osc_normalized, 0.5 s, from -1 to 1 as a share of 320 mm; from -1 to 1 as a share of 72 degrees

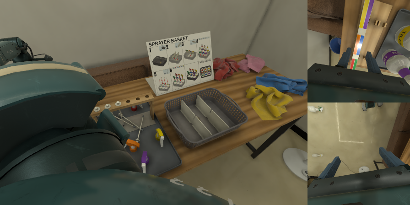R 363 -315 1119, 0 0 -100, 0 100 0, 110. L 20 812 937, -1 0 -100, -27 -96 0, 42. Base. Head 50 45. Camera 81 62 1383, 45 54 -71, 77 -64 0

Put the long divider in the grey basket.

[0.000, 0.000, 0.000, 0.000, 0.000, 0.000, -1.00, 0.006, 0.004, -0.129, -0.002, -0.002, 0.000, 0.23, 0.000, 0.000, 0.000, 0.000, 0.000]
